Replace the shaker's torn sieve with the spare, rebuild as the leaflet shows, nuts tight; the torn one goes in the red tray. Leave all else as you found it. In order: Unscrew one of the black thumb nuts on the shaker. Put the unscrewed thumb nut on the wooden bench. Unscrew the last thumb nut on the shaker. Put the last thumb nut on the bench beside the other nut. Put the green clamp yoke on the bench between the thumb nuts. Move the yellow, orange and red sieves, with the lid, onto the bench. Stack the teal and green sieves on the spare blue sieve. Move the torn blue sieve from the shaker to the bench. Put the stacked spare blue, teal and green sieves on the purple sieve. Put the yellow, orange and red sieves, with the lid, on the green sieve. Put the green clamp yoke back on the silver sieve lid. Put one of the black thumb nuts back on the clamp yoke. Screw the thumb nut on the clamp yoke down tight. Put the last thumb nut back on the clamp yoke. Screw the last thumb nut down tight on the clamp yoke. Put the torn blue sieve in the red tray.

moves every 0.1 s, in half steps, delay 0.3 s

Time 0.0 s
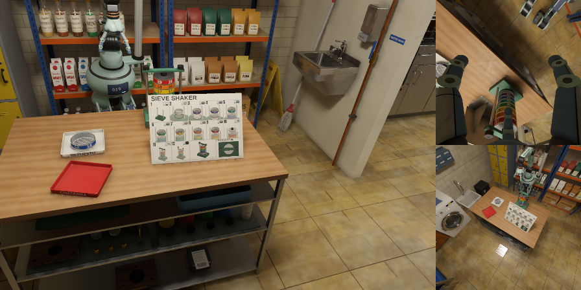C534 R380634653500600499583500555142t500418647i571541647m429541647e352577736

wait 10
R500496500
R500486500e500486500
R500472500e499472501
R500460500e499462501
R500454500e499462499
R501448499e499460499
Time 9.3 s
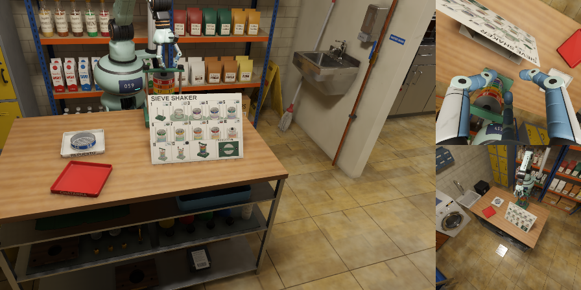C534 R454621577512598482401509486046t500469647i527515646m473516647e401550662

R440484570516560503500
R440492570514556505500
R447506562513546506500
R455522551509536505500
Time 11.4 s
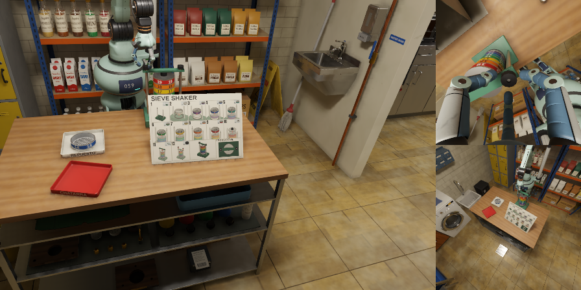C534 R426636611500600500432500574046t500469647i527515646m473516647e389538680

hold
Rt500506500i496498500m505497500
hold
Rt500506500i496498500m505497500
Rt500506500i496498500m505497500
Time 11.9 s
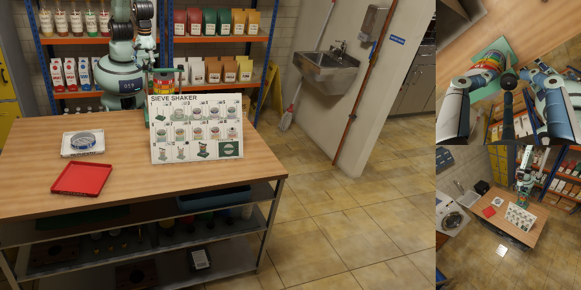C534 R426638611500600500432500574046t500469647i527515646m473516647e389539680

Rt500506500i496498500m505497500
Rt500506500i496498500m505497500
Rt500501499i496498500m501500499
Rt500504498i497498499m505497498
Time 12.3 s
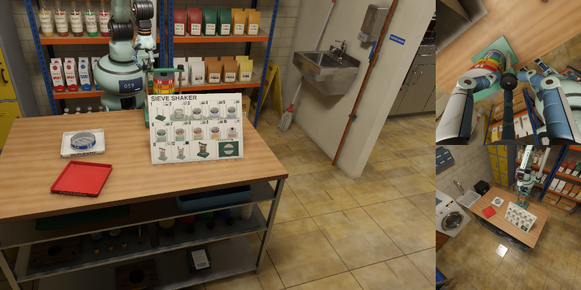C534 R426638611500600500432500574032t500478647i522513646m479512647e389539680

Rt500510495i490494495m512493494
Rt500513494i487492493m516491492
R500500500500486500500t500513495
R500498500500460500500m515492493
R499498501500430500500
R499498501501404499500
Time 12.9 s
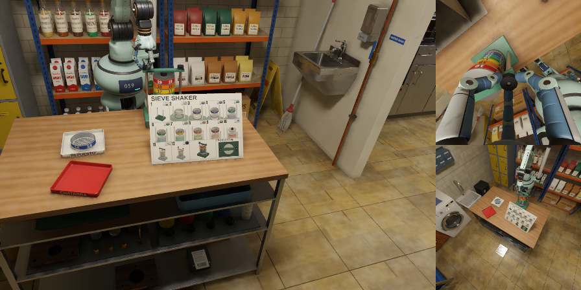C534 R426638611500600500432500574027t500480646i519511646m481511647e389539680

R499498501501392499500i487493494m516491493
R499498501500388500500t500514493i485492492m517490491
R499498501499388499500t500516493i483491491m519489490
R499498499501386499500t500516492i482490490m520489489
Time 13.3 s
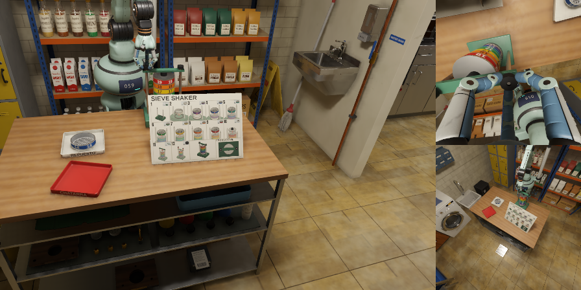C534 R426638611500600500406500533026t500480647i519511646m481511647e389539680

R499498499501388499500
R499498499500388500500
R499498499499388499500
R499498499501388499500
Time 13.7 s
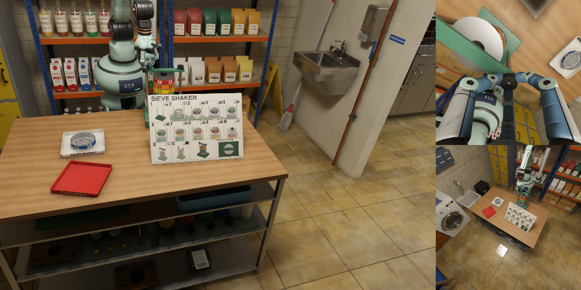C534 R426638611500600500413500450026t500480647i519511646m481511647e389539680

R499498499501388499500
R500498497500388500500
R500498497499390499500
R500498497501388499500
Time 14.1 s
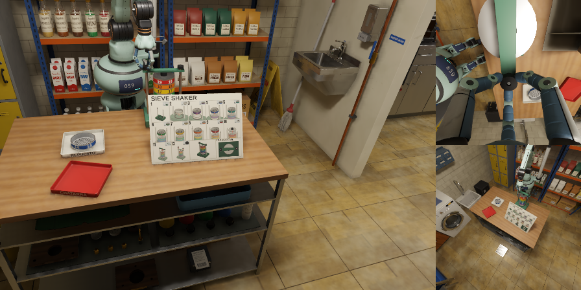C534 R426638611500600500481500402026t500480646i519511646m481511647e389539680

R501498499501386499500
R501498499500386500500
R501498499499386499500
R501498499501388499500
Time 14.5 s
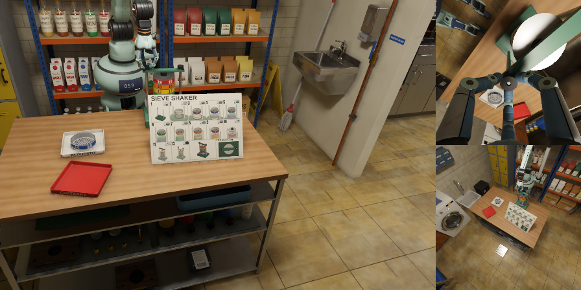C534 R426638611500600500562500421026t500480646i519510646m481511646e389539680

R501498499501390499500
R503498500500388500500
R503498500499388499500
R503498500501388499500
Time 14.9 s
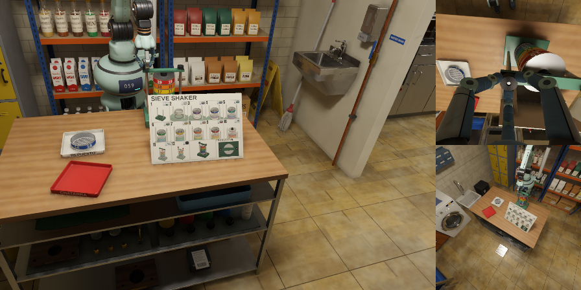C534 R426638611500600500600500496026t500480646i519510646m481511646e389539680

R501498501500388500500
R501498501500388500500
R501498501501388499500
R501498501501390499500t500516493i482491491m519488490
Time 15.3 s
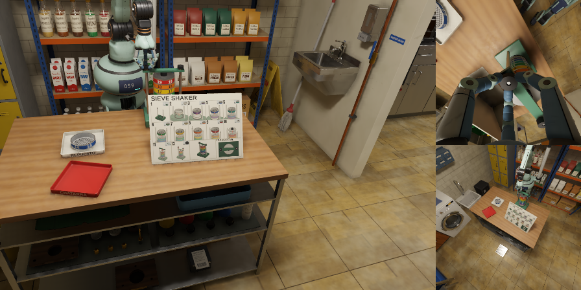C534 R426638611500600500568500573026t500480646i519510646m482511646e389539680

R501498501500416500500
R500498503500460500500
hold
hold
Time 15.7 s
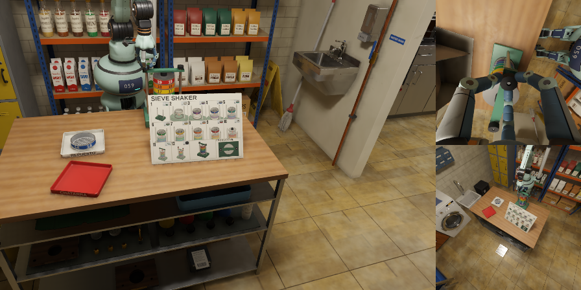C534 R426638611500600500489500599026t500480646i519510646m482511646e389539680

R499498501500504500500t500512495i486493494m514491493
R499498501500506500500t500504498i495498498m505497498
R499500501500510500500t500499500i501501500m499500500
R499500501500520500500t500497500i503502500m497501500
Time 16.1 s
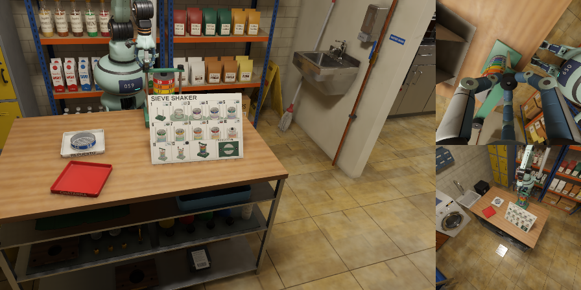C534 R426638611500600500471500596026t500480647i519511646m481510647e389539680

R500500500500556500500t500496500i504503500m496502500
R500500500500596500500t500494499i505503500m495503499
R500500500499612501500i502501501m497502500
R500500500500616503500t500498500i500501500
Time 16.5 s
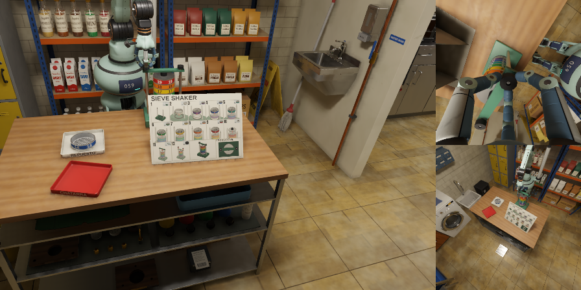C534 R426638611500600500480500598030t500477647i521511646m480511647e389538680

R500500500500616500500
R500500500500614500500
R500500500500614500500
R500500500500614500500i501500500
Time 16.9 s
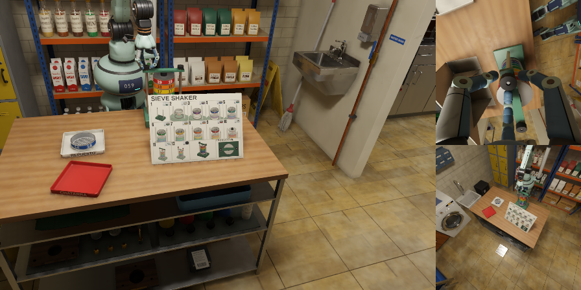C534 R426638611500600500556500583040t500472646i524514647m476514647e389538680

R500500500500618500500
R500500500501618501500
R500500500501618501500
R500500500499614501500
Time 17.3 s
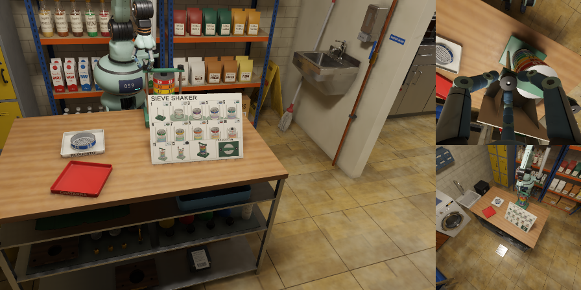C534 R426638611500600500600500510039t500472647i523514646m476514647e389538680

R500500500499616501500
R500500500500616500500
R500500500500616500500
R500500500500614500500
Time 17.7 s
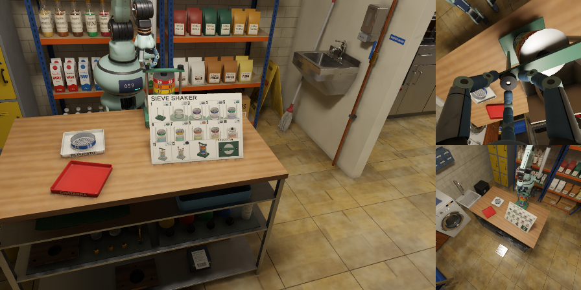C534 R426638611500600500570500429039t500472647i524514646m476514647e389538680

R500500500500616500500
R500500500499614501500
R500500500499614501500
R500498500500614500500
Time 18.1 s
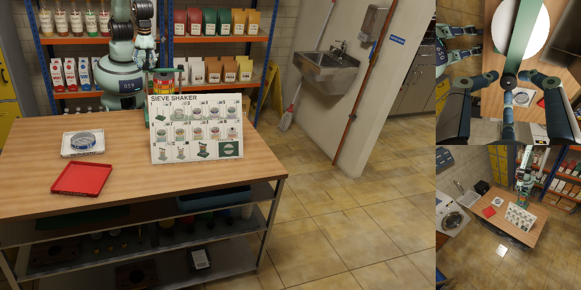C534 R426638611500600500488500401039t500472647i524514646m476514647e389538680

R500498500500616500500
R500500500499614501500
R500500500499614501500
R500500500500616500500
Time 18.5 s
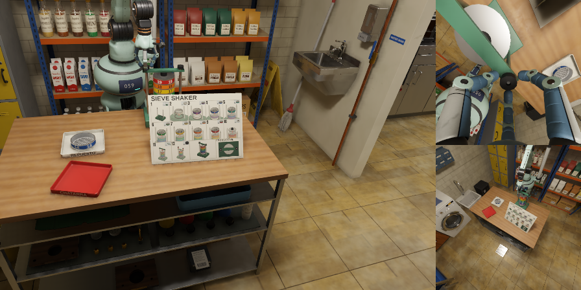C534 R426638611500600500416500447039t500472647i524514646m476514647e389538680

R500500500500616500500
R500500500500604500500
R500500500500566500500
hold
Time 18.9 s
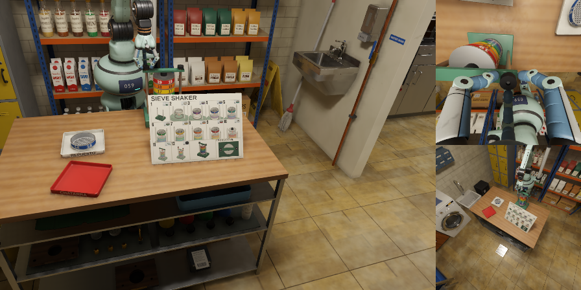C534 R426638611500600500405500532039t500472647i524514646m476514647e389538680

hold
R500500500499500501500
hold
hold
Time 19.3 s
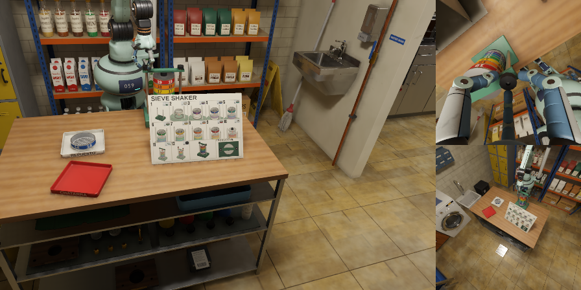C534 R426638611501600500433500574039t500472647i524514646m476514647e389538680

R500500500501498499500t500505500i496498500m505498500
R500500500501496499500
R500500500500492500500t500505500i496498500m505497500
R500500500500480500500t500505500i496498500m505497500
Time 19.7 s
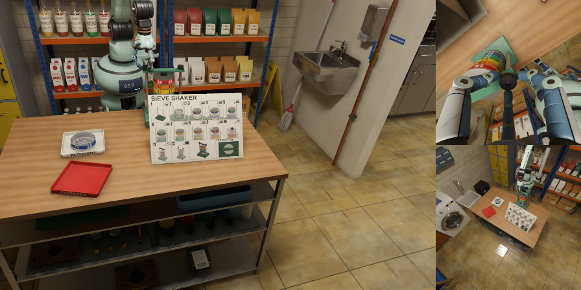C534 R426638611500600499433500574039t500472647i524514646m476514647e389538680

R500500500500442500500t500501500i496498500m505497500
R500500500500406500500i499499500m501500499
R500500500500386500500t500506497i495496497m508496496
R500502500500386500500t500512495i489492494m514493493
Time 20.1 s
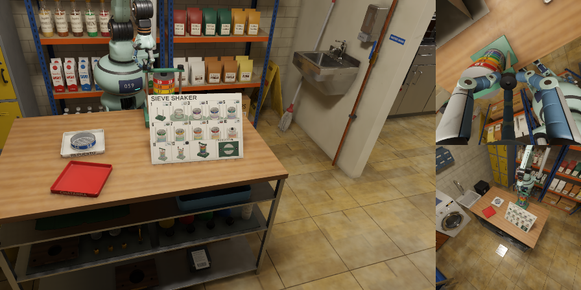C534 R426638611500600500427500568030t500477647i520512646m480511647e389538680

R500500500500384500500t500515493i484490491m518491490
R500500500501384499500t500514494i485490492m518491491
R500500500501382499500
R500498500500384500500
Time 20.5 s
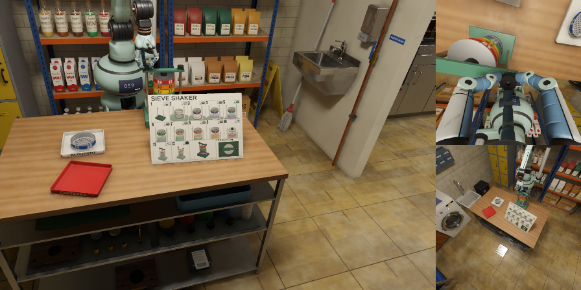C534 R426638611500600500400500496027t500479646i518511646m481510647e389538680

R500498500500384500500m517492492
R500500500501384499500
R500500500501384499500
R500498500501384499500
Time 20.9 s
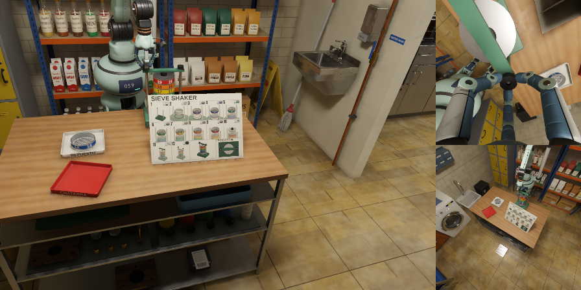C534 R426638611500600500441500420026t500479646i518511646m482510646e389538680

R500498500500384500500
R500500500500384500500i486489492
R500500500501386499500
R500498500501386499500
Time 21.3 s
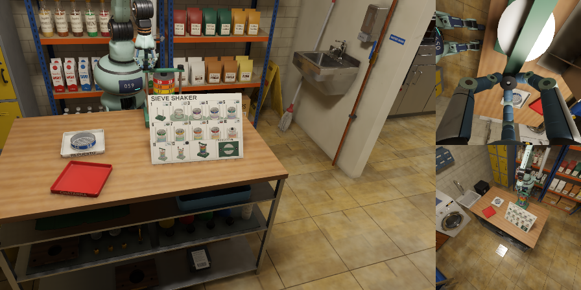C534 R426638611500600500524500403026t500480646i518512646m482510646e389538680

R500498500500384500500
R500500500500382500500
R500500500500382500500
R500498500500384500500
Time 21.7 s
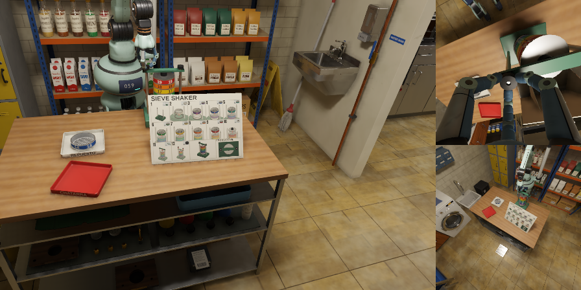C534 R426638611500600500590500457026t500479646i518511646m482510646e389538680

R500498500501386499500
R500500500501386499500
R500500500500386500500
R499498501500384500500
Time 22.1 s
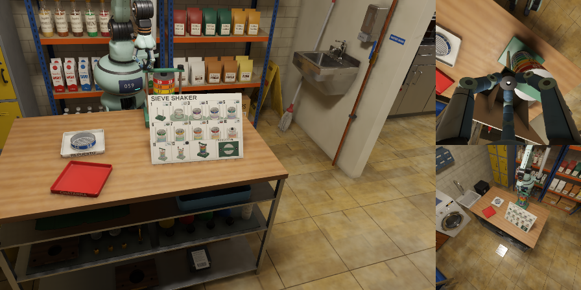C534 R426637611500600500590500544026t500479646i518511646m482510646e389538680

R499498501500384500500
R500500500500390500500
R500500500500432500500
hold
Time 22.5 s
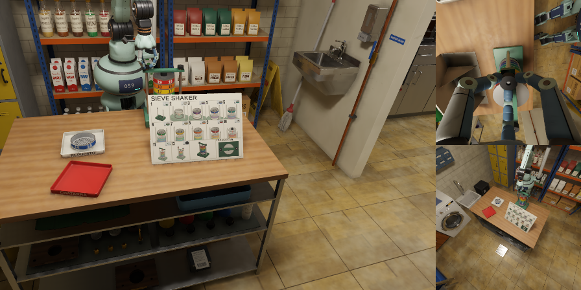C534 R426637611500600500524500597026t500479646i518511646m482510646e389538680

Rt500511496i489490494m515493493
Rt500509497i491491495m512495495
Rt500507497i493493496m509496496
R500500500500502500500t500503499i497498499m503498499
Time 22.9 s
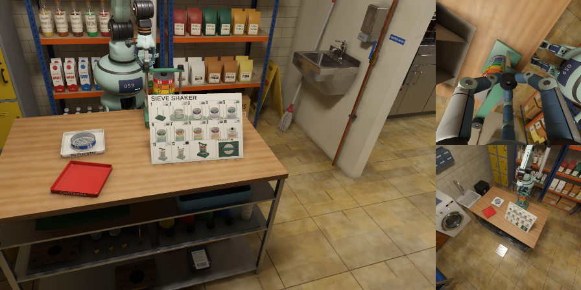C534 R426637611500600500472500596026t500479646i518511646m482510646e389538680

R500500500500504500500t500499500i500501500m499500500
R499500499500508500500t500497500i502502500m497501500
R499500499500518500500t500496500i504502500m496502500
R500500500500556500500
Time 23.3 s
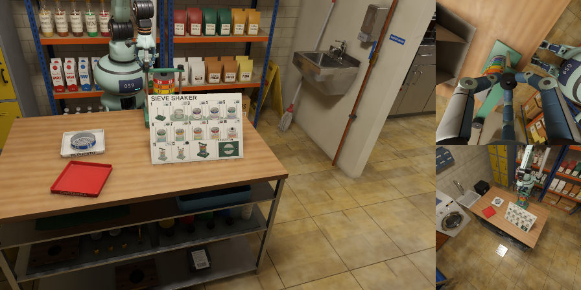C534 R426637611500600500473500596027t500479647i519511646m482510646e389538680

R500500500500596500500i501501500
R500500500500612500500t500499500i501500500m498501500
R500500500500614500500t500499500i501500500
R500500500499616501500t500499500m499501500
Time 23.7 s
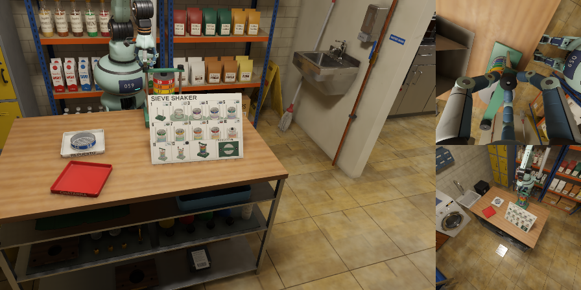C534 R426637611500600500494500600035t500475647i522513646m478512647e389538680

R500500500500616503500t500499500
R500500500500616500500
R500500500500616500500
R500500500500614500500
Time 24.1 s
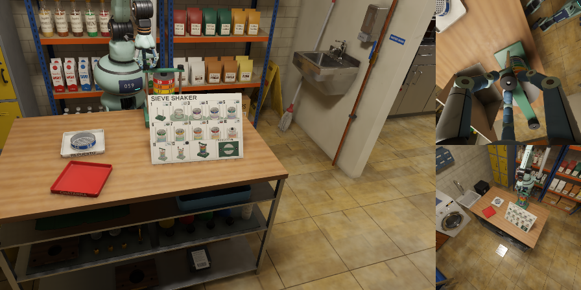C534 R426637611500600500573500568038t500474647i523513646m476513647e389538680

R500500500500614500500
R500500500500616500500
R500500500500616500500
R500500500500616500500
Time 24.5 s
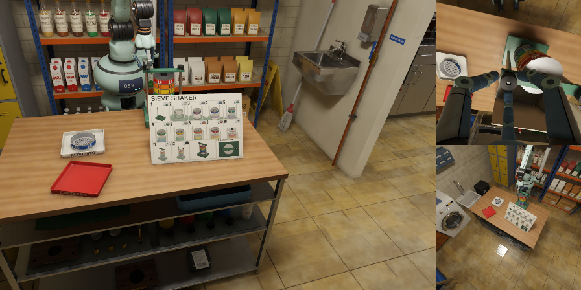C534 R426637611500600500599500487038t500473647i523513646m476514647e389538680

R500500500501616501500
R500500500501614501500
R500500500499616501500
R500500500499614501500
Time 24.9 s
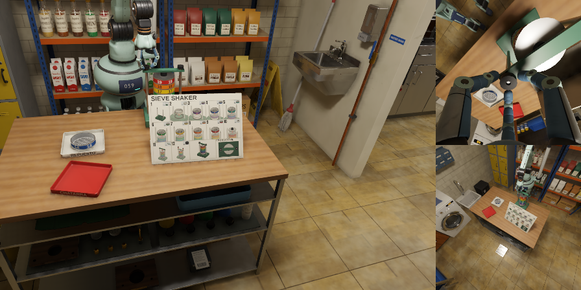C534 R426637611500600500552500415038t500473647i523513646m476514647e389538680

R500500500500616500500
R500500500500618500500
R500500500499616501500
R500500500499616501500
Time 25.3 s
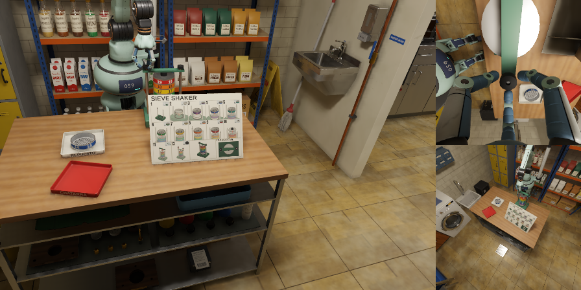C534 R426637611500600500468500405038t500473647i523513646m476514647e389538680

R500500500500614500500
R500500500500618500500
R500500500499616501500
R500500500499616501500
